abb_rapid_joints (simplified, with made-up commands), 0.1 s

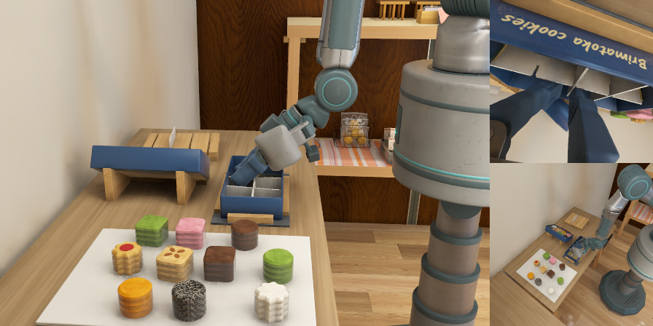R joints -59 54 121 43 -40 -3, 408 425 40, 65 24 -72, -33 94 2, 16. Torso joints 307. Base. Camera 39 1263 416, 37 -86 -35, -92 -39 0
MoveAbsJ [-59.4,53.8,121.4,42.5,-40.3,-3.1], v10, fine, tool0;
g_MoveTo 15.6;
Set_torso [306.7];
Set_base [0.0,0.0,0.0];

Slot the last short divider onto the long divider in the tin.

MoveAbsJ [-59.5,51.1,122.6,43.8,-39.2,-4.6], v150, fine, tool0;
g_MoveTo 11.1;
